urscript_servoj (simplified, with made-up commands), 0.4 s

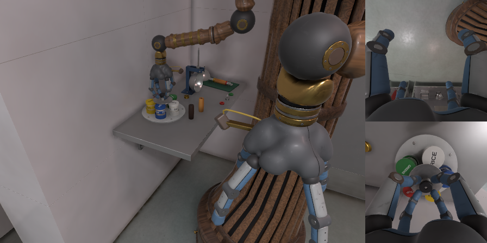R joints -6 -13 38 89 8 -79 -47, 347 -492 114, 0 0 -100, 97 23 0, 42, tips 0 -31 178, 31 0 179, 0 31 179, -31 0 179. L joints -62 -41 71 116 39 -98 93, 397 516 361, 0 0 -100, 0 -100 0, 195, tips 0 110 179, 110 0 179, 0 -110 179, -110 0 179. Torso joints 745. Base. Camera 657 767 733, -27 -80 -53, -95 33 -1
right: servoj([-0.1008, -0.2228, 0.6602, 1.5460, 0.1401, -1.3724, -0.8123])
right: rq_move(200)
right: set_thumb([0.000, -0.031, 0.178])
right: set_index([0.031, 0.000, 0.179])
right: set_middle([0.000, 0.031, 0.179])
right: set_ring([-0.031, 0.000, 0.179])
left: servoj([-1.0856, -0.7227, 1.2432, 2.0280, 0.6865, -1.7116, 1.6249])
left: rq_move(0)
left: set_thumb([0.000, 0.110, 0.179])
left: set_index([0.110, 0.000, 0.179])
left: set_middle([0.000, -0.110, 0.179])
left: set_ring([-0.110, 0.000, 0.179])
set_torso([0.745])
set_base([0.000, 0.000, 0.0000])

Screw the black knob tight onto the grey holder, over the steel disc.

right: servoj([-0.2614, -0.2545, 0.7593, 1.5452, 0.1745, -1.3637, -1.5587])
right: set_middle([0.000, 0.031, 0.178])
set_base([0.000, 0.000, 0.0003])
